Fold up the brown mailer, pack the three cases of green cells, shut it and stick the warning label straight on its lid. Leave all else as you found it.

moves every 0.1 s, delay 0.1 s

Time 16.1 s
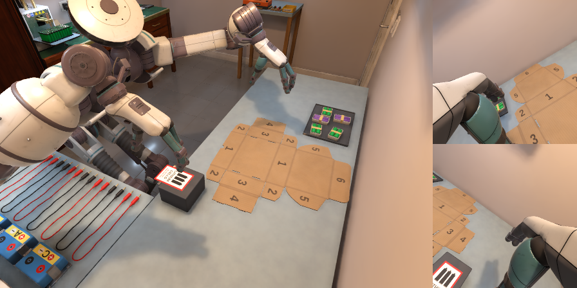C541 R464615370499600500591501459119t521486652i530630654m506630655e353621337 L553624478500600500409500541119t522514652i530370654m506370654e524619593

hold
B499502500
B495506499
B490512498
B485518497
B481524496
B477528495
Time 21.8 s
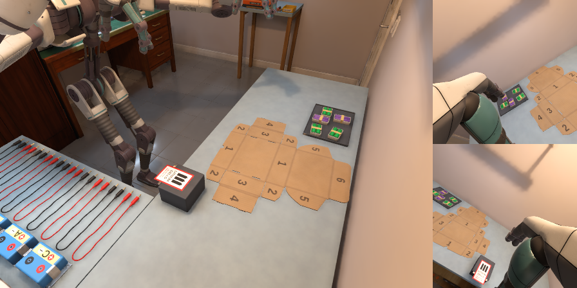C541 R441562423499600500589501454119t521486652i530630654m506630655e334576399 L536572525500600500411500546119t522514652i530370654m506370654e508587628

R504499499504502496500
R505498499506503495500
R506496500507503494500
R508496500509504493500
R511496500511504492500
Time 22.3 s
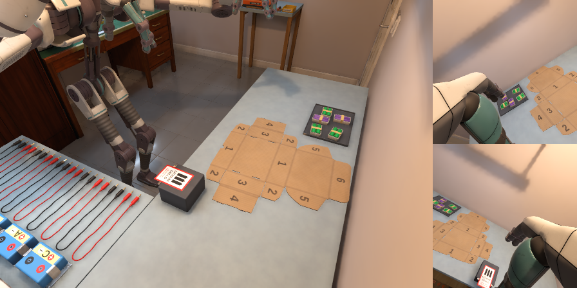C541 R444561423507599509587498450119t521486652i530630654m506630655e332578400 L536572525500600500411500546119t522514652i530370654m506370654e508587628

R512495501513505491500
R513495502515504491500
R514496505517504491500
R516497509519503491500
R517498513521502492500
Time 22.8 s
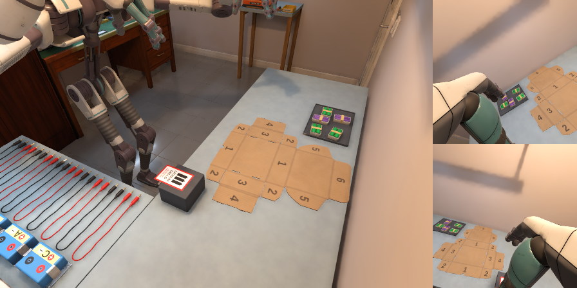C541 R452559425523592533582499443119t521486652i530630654m506630655e330581400 L536572525500600500411500546119t522514652i530370654m506370654e508587628

R518500517523500493500
R518502522526499494500
R518502525528498495500
R518502527530497496500
R518502529533496497500e505521503
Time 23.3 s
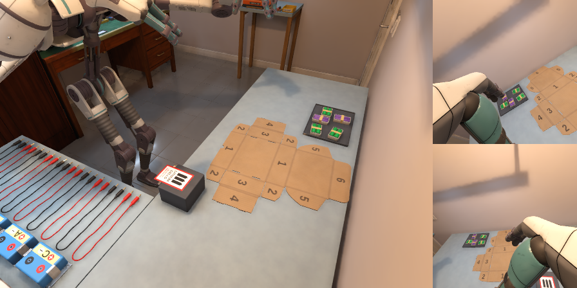C541 R461558438531566568583515447119t521486652i530630654m506630655e332590401 L536572525500600500411500546119t522514652i530370654m506370654e508587628

R517501528535496499500
R515498525538496500500
R515496519540497501500e507530507
R515495512541498502500e505531508
R514494504543499504500e504532509
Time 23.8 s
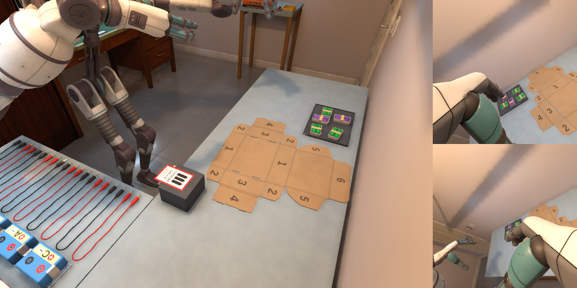C541 R470555451527510596586542471119t521486652i530630654m506630655e335603404 L536572525500600500411500546119t522514652i530370654m506370654e508587628

R515496496545499505500e504535511 L500501500
R516496485548500506500e502535513
R518498474551501508500e500535514
R519501461554503510500e498534514
R520503450556504512500e497530513
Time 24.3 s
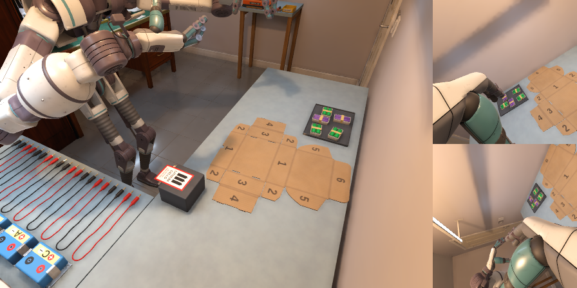C541 R478549443531438573581557514119t521486652i530630654m506630655e336621410 L536572525500600500411500546119t522514652i530370654m506370654e508587628

R521505441557505513500e497524512
R520507436556505513500e497516508
R519509437554505513500e498508504
R518511440552505513500e499501501
R516514444550505513500
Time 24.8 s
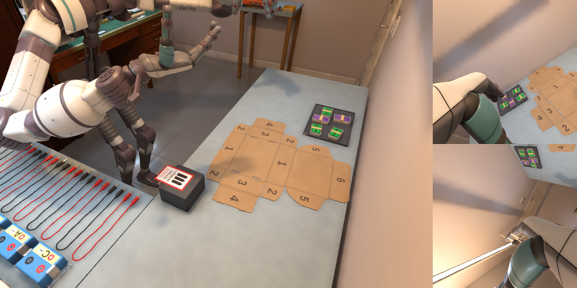C541 R489552409551415491573537558119t521486652i530630654m506630655e336628413 L536572525500600500411500546119t522514652i530370654m506370654e508587628

R516521448549504513500
R517530453549504513500
R519538457549505512500
R522548463550505513500
R525557470550505513500e521490495
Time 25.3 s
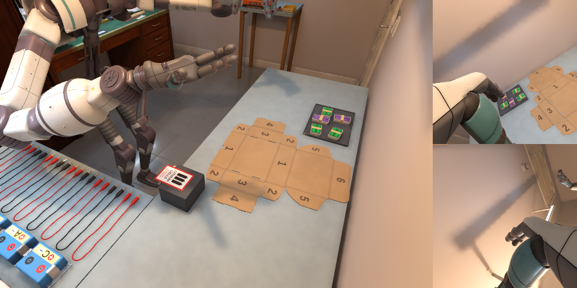C541 R498569381561464430574495567119t521486652i530630654m506630655e340625412 L536572525500600500411500546119t522514652i530370654m506370654e508587628

R527561478550506513500e525488494
R527564487548507514500e529488495
R525561495545508514500e531486496
R522555501541509513500e531484497
R518549507537510512500e530484498
